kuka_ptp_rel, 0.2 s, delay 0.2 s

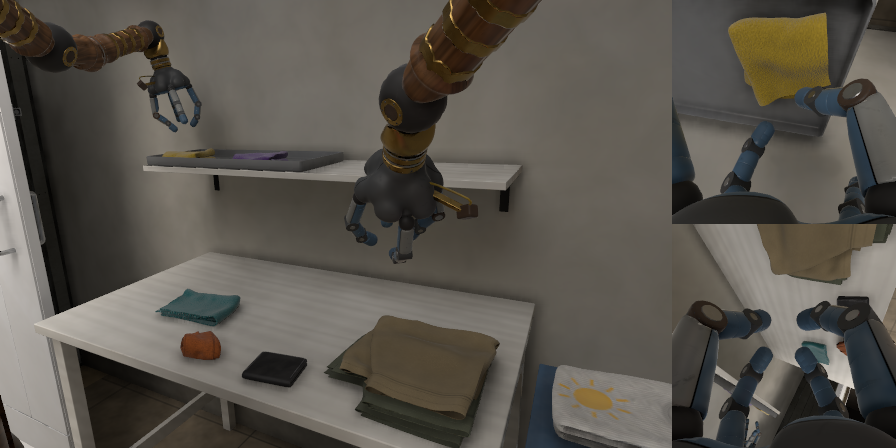R joints 95 87 -136 132 26 -26 -55, 481 -365 330, 54 30 -79, -55 83 -6, 46, tips 0 -33 179, 33 0 179, 0 33 179, -33 0 179. L joints 32 68 -27 43 37 -98 -52, 900 522 505, 18 -15 -97, -73 64 -24, 40, tips 0 30 179, 146 0 158, 0 -30 179, -145 0 158. Torso joints 645. Base. Camera -216 -629 545, 85 45 -25, 46 -89 -3

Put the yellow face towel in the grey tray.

R: GRIP(45.9)
L: PTP_REL {A1 -1.43, A2 0.35, A3 -0.24, A4 -2.14, A5 -0.47, A6 1.91, A7 0.07}
L: GRIP(40.7)
